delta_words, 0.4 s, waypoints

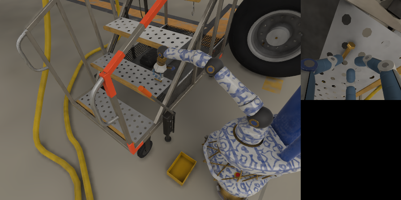R -7 816 967, -15 97 21, -65 7 -76, 24, tips 0 -26 145, 15 8 143, -15 8 143. Camera 1483, -6 74 67, 100 8 0

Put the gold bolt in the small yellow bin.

R left 6 down 16 away 8 tipaway 0 open 12t500499502i508505503m492505503
